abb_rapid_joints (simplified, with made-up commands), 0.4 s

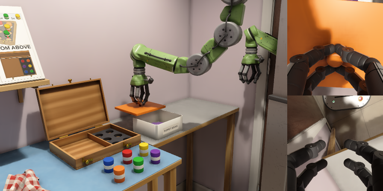R joints -18 -45 50 113 108 161 41, 291 -127 200, 0 0 -100, 8 100 0, 29, tips 18 -22 147, 18 22 146, -18 23 146, -18 -22 146. L joints 38 6 25 73 133 131 25, 431 473 125, 2 0 -100, -35 94 0, 0, tips 19 5 146, 18 -6 146, -18 -6 145, -18 6 146. Torso joints 820. Base. Camera -759 970 473, 89 -39 -24, -41 -91 -3
T_ROB_R: MoveAbsJ [-18.4,-44.8,49.8,112.5,108.1,161.4,41.0], v10, fine, tool0;
T_ROB_R: g_MoveTo 28.7;
T_ROB_R: Set_thumb [18.4,-22.2,146.5];
T_ROB_R: Set_index [18.4,22.5,146.4];
T_ROB_R: Set_middle [-18.4,22.6,146.5];
T_ROB_R: Set_ring [-18.4,-21.9,146.5];
T_ROB_L: MoveAbsJ [38.4,6.1,25.3,73.5,132.9,130.8,24.7], v10, fine, tool0;
T_ROB_L: g_MoveTo 0.0;
T_ROB_L: Set_thumb [19.2,4.8,145.9];
T_ROB_L: Set_index [18.4,-6.3,146.2];
T_ROB_L: Set_middle [-18.4,-5.5,145.3];
T_ROB_L: Set_ring [-18.4,6.2,145.7];
Set_torso [820.2];
Set_base [0.0,0.0,0.0];

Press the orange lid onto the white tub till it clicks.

T_ROB_R: MoveAbsJ [-18.4,-44.6,49.8,112.4,108.1,161.3,40.9], v10, fine, tool0;
T_ROB_R: Set_thumb [18.3,-22.0,146.5];
T_ROB_R: Set_index [18.4,22.9,146.9];
T_ROB_R: Set_middle [-18.4,22.2,146.4];
T_ROB_R: Set_ring [-18.4,-22.1,146.5];
T_ROB_L: MoveAbsJ [43.0,-12.0,31.7,88.3,129.5,136.3,17.2], v300, fine, tool0;
T_ROB_L: Set_thumb [18.6,-7.5,139.6];
T_ROB_L: Set_index [18.4,13.4,135.9];
T_ROB_L: Set_middle [-18.4,11.5,136.6];
T_ROB_L: Set_ring [-18.4,-11.7,136.6];
